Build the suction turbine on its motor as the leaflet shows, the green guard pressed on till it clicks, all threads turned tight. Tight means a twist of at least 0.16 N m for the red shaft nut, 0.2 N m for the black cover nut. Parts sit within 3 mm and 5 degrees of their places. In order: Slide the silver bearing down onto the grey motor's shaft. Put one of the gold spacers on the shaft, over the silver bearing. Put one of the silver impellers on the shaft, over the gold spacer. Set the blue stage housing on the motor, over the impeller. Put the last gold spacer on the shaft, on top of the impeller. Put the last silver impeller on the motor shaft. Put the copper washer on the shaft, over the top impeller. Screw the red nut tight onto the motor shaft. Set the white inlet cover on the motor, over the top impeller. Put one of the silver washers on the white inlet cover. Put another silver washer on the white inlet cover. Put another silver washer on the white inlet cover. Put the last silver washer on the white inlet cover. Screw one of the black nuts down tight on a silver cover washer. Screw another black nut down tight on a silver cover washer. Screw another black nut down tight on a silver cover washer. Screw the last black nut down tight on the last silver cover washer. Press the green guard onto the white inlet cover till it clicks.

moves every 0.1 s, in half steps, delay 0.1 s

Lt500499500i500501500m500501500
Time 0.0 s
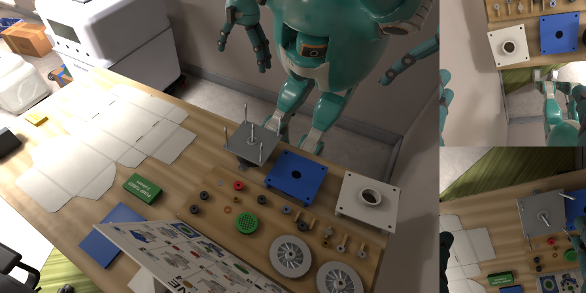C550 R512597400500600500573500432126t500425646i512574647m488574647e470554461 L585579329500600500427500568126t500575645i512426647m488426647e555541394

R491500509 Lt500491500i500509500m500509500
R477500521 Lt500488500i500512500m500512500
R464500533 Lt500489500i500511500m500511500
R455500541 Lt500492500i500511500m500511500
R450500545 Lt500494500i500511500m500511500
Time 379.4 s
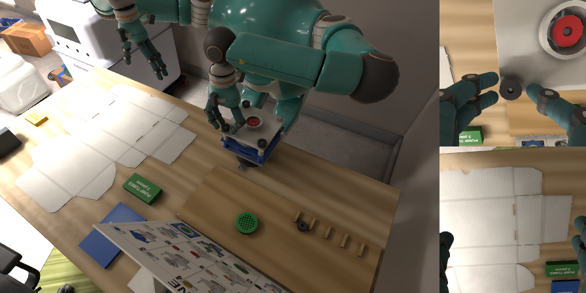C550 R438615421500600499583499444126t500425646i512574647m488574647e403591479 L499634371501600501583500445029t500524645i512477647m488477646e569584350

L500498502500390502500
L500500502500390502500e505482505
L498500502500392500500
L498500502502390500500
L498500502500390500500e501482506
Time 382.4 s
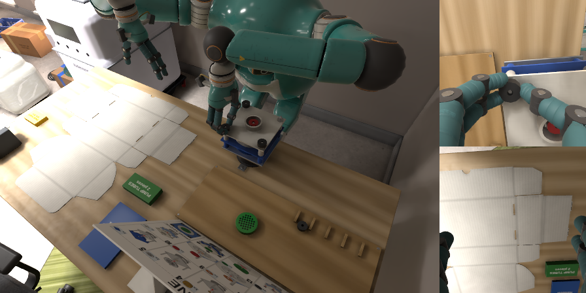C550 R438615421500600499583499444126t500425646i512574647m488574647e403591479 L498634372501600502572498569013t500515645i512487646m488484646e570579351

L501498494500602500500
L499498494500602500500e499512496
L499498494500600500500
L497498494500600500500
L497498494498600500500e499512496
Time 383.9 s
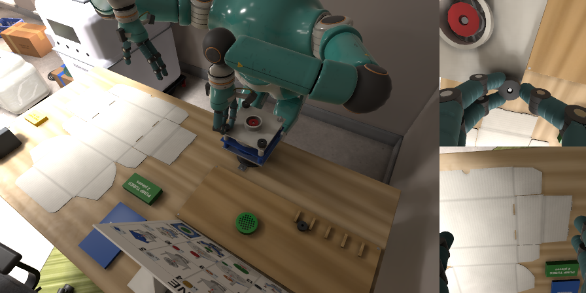C550 R438615421500600499583499444126t500425646i512574647m488574647e403591479 L498634370501600501460502408012t500514644i512484647m488486646e567589349

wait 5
L502496500
hold
hold
L500496500500536500500
L500496500500566500500
L500496500500548500500
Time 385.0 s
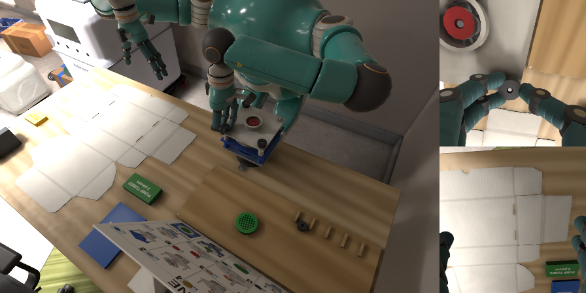C550 R438615421500600499583499444126t500425646i512574647m488574647e403591479 L498634370501600502450502413012t500514644i512484647m488486646e567589349

L502496500500518500500
hold
hold
L500496498498532502500
L500496500500558502500
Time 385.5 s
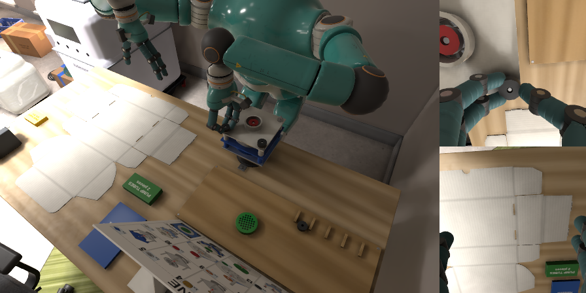C550 R437615421500600499583499444126t500425646i512574647m488574647e403591479 L498634371501600502433502426012t500514644i512484647m488486646e567590349

L502496500500544500500
L502498498
hold
hold
Lt500487494i500513495m500509496
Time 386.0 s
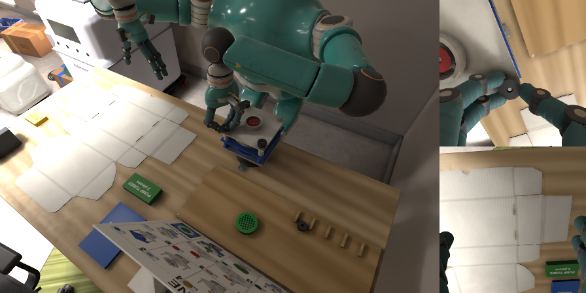C550 R438615421500600499583499444126t500425646i512574647m488574647e403591479 L497634371501600502415502447012t500514644i512484647m488486645e566592348

Lt500499500i500501500m500501500
Lt500501500i500499500m500499500
Lt500502500i500498500m500497500
Lt500503499i500497499m500496499
Lt500508500i500493500m500492500
Lt500509500m500491500
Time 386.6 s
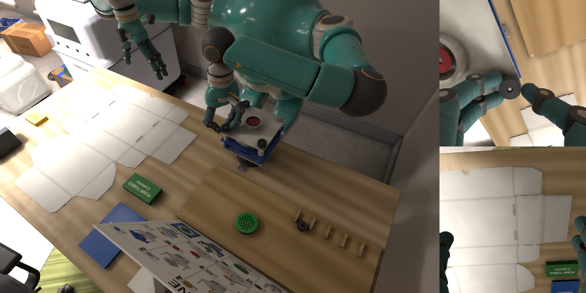C550 R438615421500600499583499444126t500425646i512574647m488574647e403591479 L498634371501600502415502447020t500518644i512480647m488482646e566592348

Lt500506501i500496500m500491501
Lm500496501
Lm500500501
Lt500501500m500501500
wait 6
L500492500e500490502
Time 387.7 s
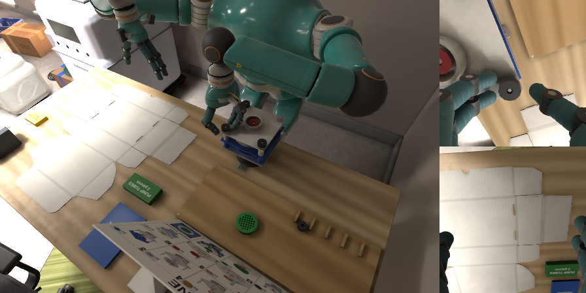C550 R438615421500600499583499444126t500425646i512574647m488574647e403591479 L498634370501600502415502447035t500527645i512475647m488474647e566592348

L500482500500498500500e499482504
L503472495500484500500
L510468488500468500500e515466506
L522472473500454500500e535460505
L536486457500442500500e549478501
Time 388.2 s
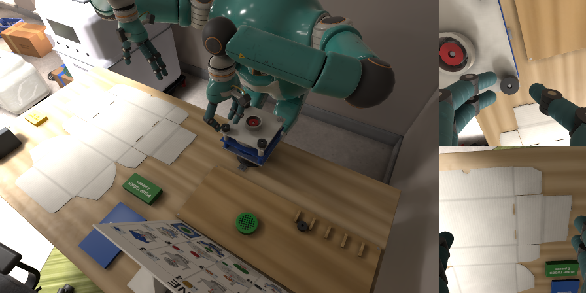C550 R438615421500600499583499444126t500425646i512574647m488574647e403591478 L499627368501600502425502434035t500527645i512475647m488474647e568587349

L543496447500430500500e554496498
L543500447500424500500e551496501
L543500447500418500500e551494503
L543500447500414500500e547498503
L543502447500410500500e545496506
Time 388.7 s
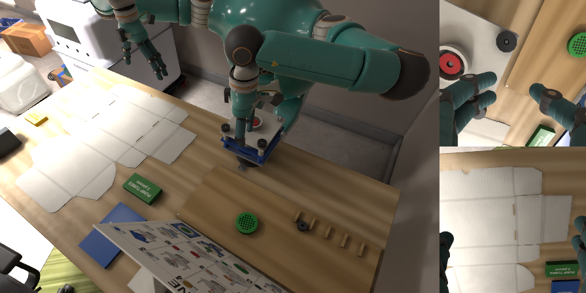C550 R438615421500600499583499444126t500425646i512574647m488574647e403591479 L511626354500600502486502401035t500527645i512475647m488474647e582583350

L543506447500406500500
L541510450500404500500
L541520450500402498500
L540528452500400498500
L538534454500400500500e533504507
